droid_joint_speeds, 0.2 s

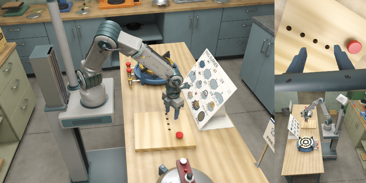R joints 60 34 44 114 -33 46 -27, 472 -195 110, 0 1 -100, 50 -86 -1, 54. Torso joints 557. Base. Camera 258 -1050 922, 4 80 -60, 99 -9 -5

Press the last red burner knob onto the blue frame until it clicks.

[0.18, 0.45, -0.10, -0.60, -0.19, 0.22, -0.38, 0.51, -0.002, 0.000, 0.000, 0.00]
